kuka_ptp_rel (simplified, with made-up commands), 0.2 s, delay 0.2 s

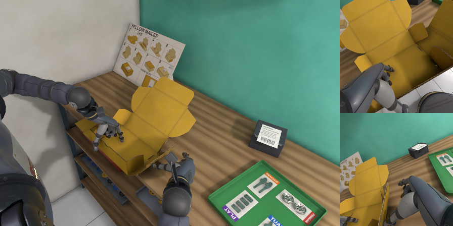R joints 9 35 -28 122 39 -43 75, 485 -56 910, 10 88 -46, 99 -15 -7, 72, tips 16 -12 123, 15 105 124, 6 44 75, -10 41 67, -22 39 59. L joints 31 62 -52 134 45 -77 74, 383 186 849, -24 -25 -94, -96 -8 26, 69, tips 16 8 122, 15 -108 123, 6 -44 74, -10 -40 66, -21 -39 60. Torso joints 677. Base. Camera 133 -424 1501, 53 59 -61, 77 -64 6

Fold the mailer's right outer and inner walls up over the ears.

R: PTP_REL {A1 3.73, A2 -1.88, A3 -1.82, A4 -5.31, A5 8.97, A6 -1.29, A7 -1.66}
R: GRIP(70.9)
L: PTP_REL {A1 -0.02, A2 0.05, A3 0.01, A4 0.04, A5 0.00, A6 0.03, A7 0.01}
L: GRIP(54.1)
